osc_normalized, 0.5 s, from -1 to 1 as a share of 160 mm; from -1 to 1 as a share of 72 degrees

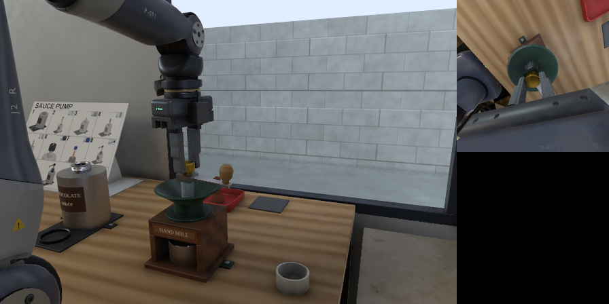R 427 39 992, 0 0 -100, 100 -10 0, 28. Camera -46 -337 1157, 83 50 -23, 51 -86 -2

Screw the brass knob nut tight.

[-0.002, 0.001, -0.007, 0.001, -0.001, -0.792, 0.65]
